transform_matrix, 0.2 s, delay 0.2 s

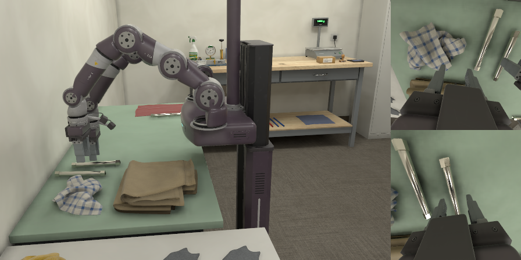R 526 -27 198, 1 1 -100, 0 -100 -1, 50. L 518 166 276, -1 0 -100, -9 -100 0, 50. Base. Camera 186 1349 759, -6 -94 -32, -100 7 -2
right matrix: 1.000 0.003 0.010 0.526 0.003 -1.000 0.006 -0.027 0.010 -0.006 -1.000 0.198; gripper: 0.050
left matrix: 0.996 -0.093 -0.007 0.518 -0.093 -0.996 0.005 0.166 -0.008 -0.004 -1.000 0.276; gripper: 0.050
base: 0.000 0.000 0.000

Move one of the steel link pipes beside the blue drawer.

right matrix: 1.000 0.003 0.010 0.523 0.003 -1.000 0.006 -0.023 0.010 -0.006 -1.000 0.182
left matrix: 0.996 -0.093 -0.007 0.518 -0.093 -0.996 0.004 0.166 -0.008 -0.004 -1.000 0.276
